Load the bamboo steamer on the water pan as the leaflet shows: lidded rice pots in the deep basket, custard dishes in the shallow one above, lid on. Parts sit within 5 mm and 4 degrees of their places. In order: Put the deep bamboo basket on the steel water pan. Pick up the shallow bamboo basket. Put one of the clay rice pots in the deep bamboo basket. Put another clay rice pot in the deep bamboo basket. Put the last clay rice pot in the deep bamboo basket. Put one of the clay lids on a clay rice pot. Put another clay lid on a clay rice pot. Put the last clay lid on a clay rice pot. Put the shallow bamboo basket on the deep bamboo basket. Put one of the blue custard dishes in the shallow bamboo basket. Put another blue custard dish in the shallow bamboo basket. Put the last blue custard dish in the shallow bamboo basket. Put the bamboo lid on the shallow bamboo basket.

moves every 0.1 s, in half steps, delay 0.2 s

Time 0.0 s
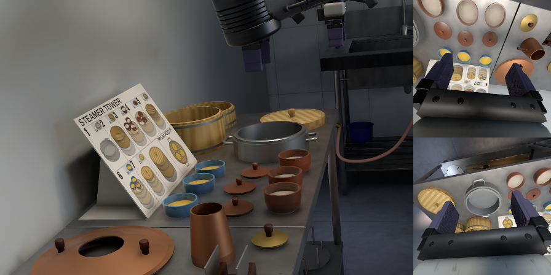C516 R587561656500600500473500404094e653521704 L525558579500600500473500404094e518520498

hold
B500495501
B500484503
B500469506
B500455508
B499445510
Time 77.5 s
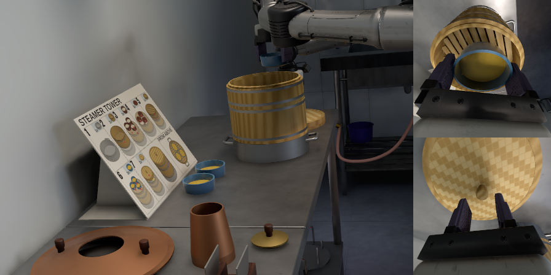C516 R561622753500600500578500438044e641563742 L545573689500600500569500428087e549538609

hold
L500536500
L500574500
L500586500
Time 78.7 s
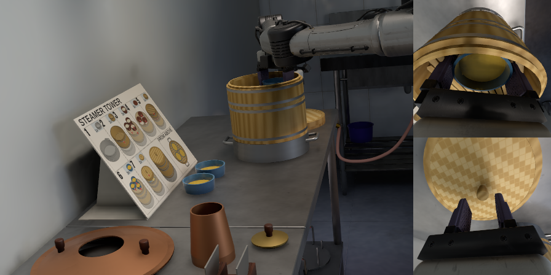C516 R561622754500600500578500438044e641563742 L545593689500600499569500428092e548550608

hold
hold
L500468500e497474499
L497434499
L491410492
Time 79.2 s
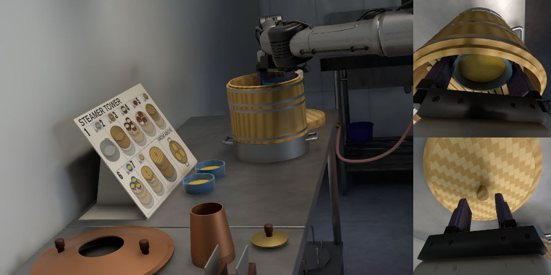C516 R562622754500600500578500438044e641563742 L545591689500600499569500428094e548549608

L484412482500502500500
L463438458500504500500
L444472434500506500500
L431492420500506500500
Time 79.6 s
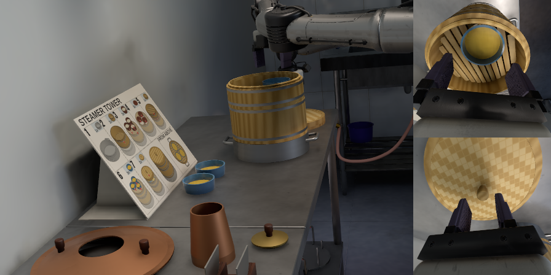C516 R562622754500600500578500438044e642563742 L541574685500600500568500427094e545540604

L429502418500506500500e445502423
R500500500 L429506418500506500500e450504420
L429506418500506500500e456504424
L429506418499506498500e463508426
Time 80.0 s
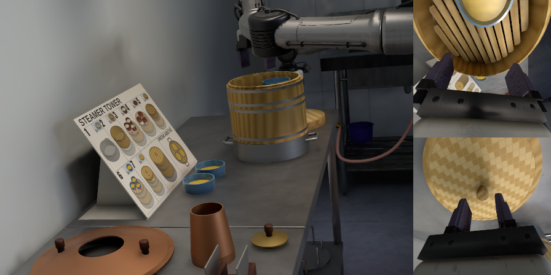C516 R561622754500600500578500438044e642564742 L527574668499600500565501424094e533541588

L429508418499506498500e468508422
L432520421498506501500e474512427
L435528425498506501500
L439548430500506500500
